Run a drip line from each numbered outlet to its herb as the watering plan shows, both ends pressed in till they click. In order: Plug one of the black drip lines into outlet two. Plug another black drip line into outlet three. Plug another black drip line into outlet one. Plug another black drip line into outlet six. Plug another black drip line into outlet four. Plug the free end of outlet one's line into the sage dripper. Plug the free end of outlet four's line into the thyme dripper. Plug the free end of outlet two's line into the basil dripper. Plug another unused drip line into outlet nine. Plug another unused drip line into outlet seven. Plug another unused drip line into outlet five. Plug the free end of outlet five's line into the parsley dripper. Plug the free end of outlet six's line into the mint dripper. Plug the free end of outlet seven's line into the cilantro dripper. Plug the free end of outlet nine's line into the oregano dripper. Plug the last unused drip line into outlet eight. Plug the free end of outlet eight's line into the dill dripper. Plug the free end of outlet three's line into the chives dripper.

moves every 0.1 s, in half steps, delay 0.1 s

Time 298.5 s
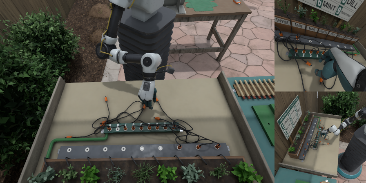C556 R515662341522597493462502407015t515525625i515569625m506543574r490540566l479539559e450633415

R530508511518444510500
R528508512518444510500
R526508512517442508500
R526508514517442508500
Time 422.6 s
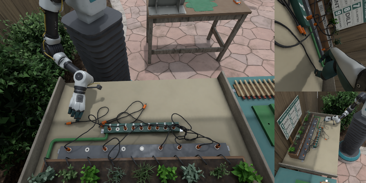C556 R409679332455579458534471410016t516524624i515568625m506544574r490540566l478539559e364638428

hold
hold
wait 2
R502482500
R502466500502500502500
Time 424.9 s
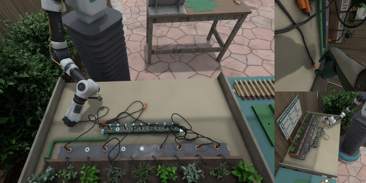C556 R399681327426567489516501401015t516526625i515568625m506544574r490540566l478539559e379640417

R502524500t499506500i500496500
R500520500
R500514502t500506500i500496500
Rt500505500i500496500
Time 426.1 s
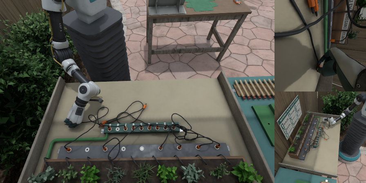C556 R399686326426567489516501401001t515536624i515562626m506544573r490540564l479539558e381641417

R501492504t501513496i502485496m500500497r500500497l501501498
R501476504t501515495i503483495m500500497l501501498
R500452500t501514496i502486496m500500497r500500497l501501498
R501428496t501510497i502491497m500500497r500501497l500500498
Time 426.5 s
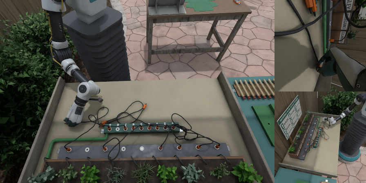C556 R399684327426567489516501401001t515536624i516561626m506544569r490540561l479540555e380641417

R507420487495506493500t501508498i501493498m500500497l500500498
R517426477484518478500m500500497r500501498
R525440470476528468500r500501499l500501499
R529450469471534463500
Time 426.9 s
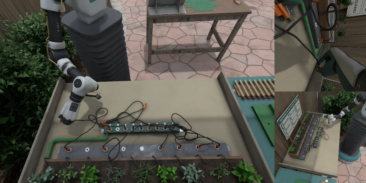C556 R401670323432573489508493401002t515536625i516561626m507544565r490541558l479540553e377638413

R531458468471534463500
R531464470471534463500
R529468471471534461500
R531468472469534461500
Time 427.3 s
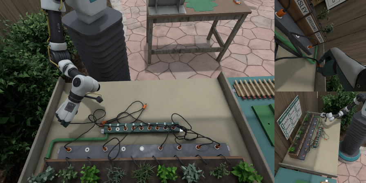C556 R407663317451586488480475405002t515536625i516561626m507544565r490541558l478541552e382637407

R531468472469534461500
R531470472469534461500
R529470471469534461500
R529470471469534461500
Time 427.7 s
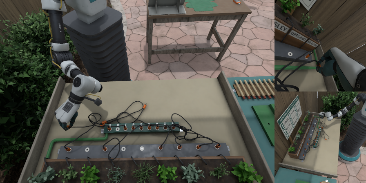C556 R414658310472594478451467420002t515536625i516561626m507544565r490541558l478541552e388636403

R528472473471532461500
R530472474472532459500
R530474474472534459500
R530474474470534459500
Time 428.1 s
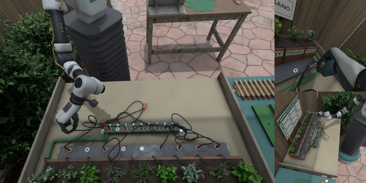C556 R420652304492593464425470440002t515536625i516561626m507544565r490541558l478541552e394634399

R528478475472532459500
R528478475472532459500
R528486473472534459500
R529498469472534459500
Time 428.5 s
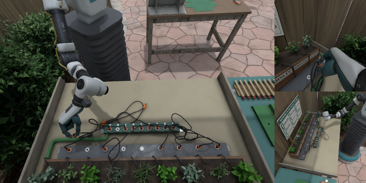C556 R427648298507584446408485464002t514536625i516561626m507544565r490541558l478541552e401633397

R524528472476526466500
R513566478488514481500
R504588489t503509497i501491497r500501499
R501582496498500500500t503511497i501490497m500500499l500500499
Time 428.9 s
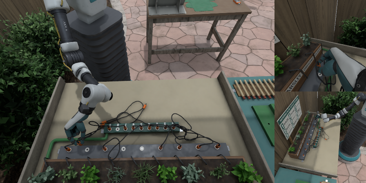C556 R431657291513575435402500480002t514536625i516561626m507544565r490542558l478541552e408631396

R500562502498500500500t503512496i502488496
R499544504t502514496i502487496m500501498r500501499
R499522504t501509497i501492497l500501499
R499506504t500508498i501492498
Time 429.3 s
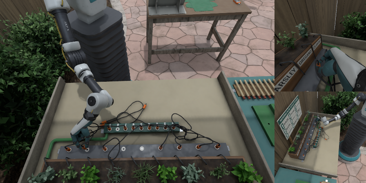C556 R431669291513574434402500480001t516536625i516561626m507545563r490543557l478541552e411632397

Rm500500501l501500500
Rr500499501l501499501
R500496502
hold
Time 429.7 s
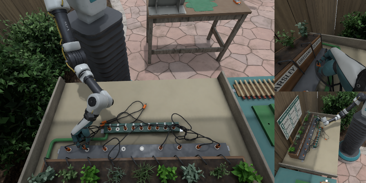C556 R431670291513574434402500480002t515536625i516562626m507545564r490542557l479541552e411632398

hold
R500500500
R500504500502500502500
R500506500
R502506502
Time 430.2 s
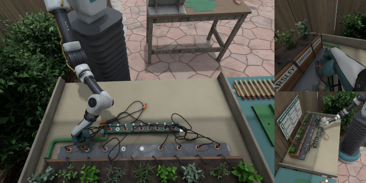C556 R431671291513575435402499480002t515536625i516561626m507545564r490542557l479541552e411632397

R502504502
R500502502
R499502504
R499502504
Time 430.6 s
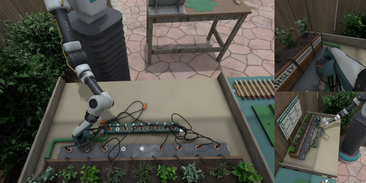C556 R431673290512575435402499480002t515536625i516561626m507545564r490542557l479541552e412632397

hold
R500500502
R500502502
R500504502t501510497i501490497m500499501
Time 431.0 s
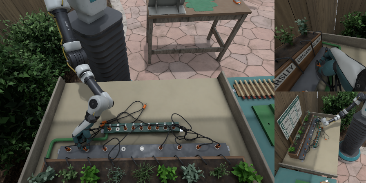C556 R431673291512575435402499480002t515536625i516561626m507545564r490542557l479541552e412632397

R501504504t501511496i501489496m500499500r499501499
R501506504t501513496i502487496m500500499l500501499
R500508502t501514495i502486495
R500508502t501515495i502485495
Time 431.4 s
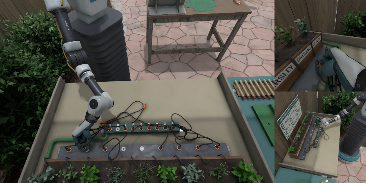C556 R431674291512575435402499480001t516537625i516561626m507545564r490543557l478541551e413632397

R502508502t501517494i502483494r500500499
hold
hold
hold
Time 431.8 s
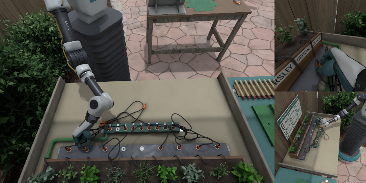C556 R431675290512575435402499480001t516537625i515561626m507545563r490543556l478542551e413631397

R501508504t501524491i504476491
R501510504t502528487i505472487
R501512504t503529487i505471487
R501514504t502529487
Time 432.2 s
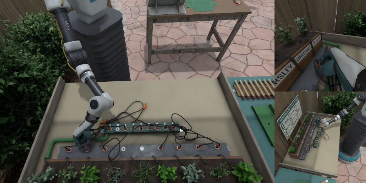C556 R431675291513574434402499480000t516538624i518561626m507545563r490543556l478542551e413631397

R501518506
R501520506
R503522507
R503524505
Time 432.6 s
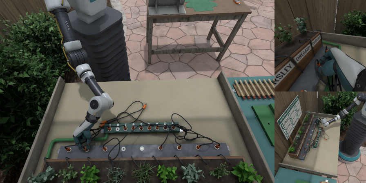C556 R431675291512574434402499480000t517538624i516561626m507545563r490543556l478542551e413631397

hold
hold
hold
R502508502t501525489i505474489
R502502502t499511495i502487495m500499504r500498503l500499501
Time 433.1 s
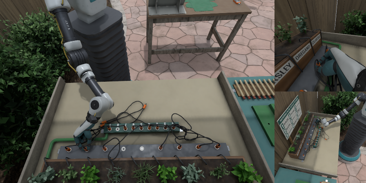C556 R431676291512574434402499480000t517538624i516561626m507545563r490543556l478542551e414631397

R502498500t498494499i500502499m500499505r500499505l500499504
R502494502t498489500i500507500m499499509r500498506l501498505
R500488510t498488500i500508500l501499504
R497480522i500507500m500500505r500500502
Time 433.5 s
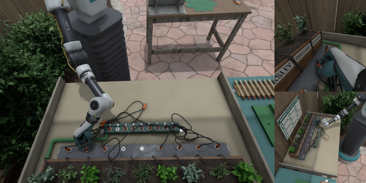C556 R431676291512575435402499480005t516533624i516563625m507543569r490541561l478540554e413631397

R494470536t499497500i499502500r500500502l500500502
R493454543i499501500m500500502r500500502
R490424545500502500500t500503500i499501500r500499503l500499503
R493400543500498500500t501508499i501495499m500500499r500500501l501499501
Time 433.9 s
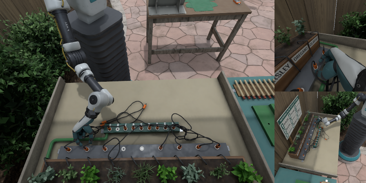C556 R430671296512575435402499480016t515525624i515569625m506543574r490541564l478540557e408635401

R498402540505482503500t501512498i501490498m500500497r500501498l501500498
R505424536510462508500t501512497i501488497r500500497
R512452529514448513500t499494501i499503501m500500502r500500502l500500502
R516474522514442513500t499490502m500500502r500500502l500500502
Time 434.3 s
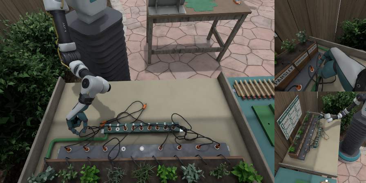C556 R430654304518578440405498468001t516536622i516560623m506543572r490541563l479539557e398637403

R519488518513442515500m500500502r500500502
R519492518513442515500r500500501l500500501
R520496521513442515500
R520496521511442515500
